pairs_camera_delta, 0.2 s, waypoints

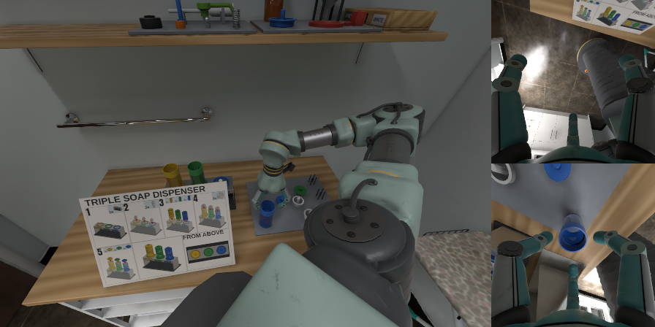R 81 133 667, -1 75 66, 12 66 -74, 71, tips 0 -43 147, 38 22 146, -38 22 147. L -401 111 191, 0 75 66, 65 -50 57, 142, tips 0 82 147, 71 -41 147, -71 -41 147. Base. Head -50 41. Camera 693, 0 -75 -66

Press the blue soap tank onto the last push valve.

R: position x=+0 y=+0 z=+1 grip=+1 thumb thumb_x=+0 thumb_y=+0 thumb_z=+0 index index_x=+1 index_y=+0 index_z=+1 middle middle_x=+0 middle_y=+0 middle_z=+0 | L: position x=+0 y=+0 z=+0 rotation rx=+0.1 ry=+0.0 rz=+0.0 | base forward=+0 left=+0 turn_left=+0.0 | head pan=+0.1 tilt=+0.0
